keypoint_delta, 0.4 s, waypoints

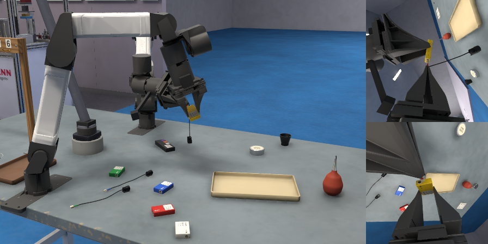R 24 293 1079, 33 94 0, 92 -33 22, 29. L 2 284 1128, 86 2 -51, 27 83 49, 2. Camera 479, 0 29 96, 100 0 0

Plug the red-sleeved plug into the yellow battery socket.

R510497506533492497512491493 L510497500503499505508504512
